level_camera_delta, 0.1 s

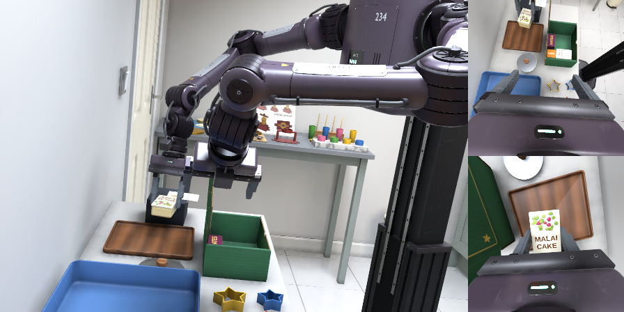R -128 448 1245, -4 95 -32, -99 0 11, 56. L 5 289 914, -5 74 67, 100 1 7, 110. Base. Camera 547, 3 23 97, 99 -12 0

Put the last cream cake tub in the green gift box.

R498454527500513500496 L500500500500500500500 B500500500
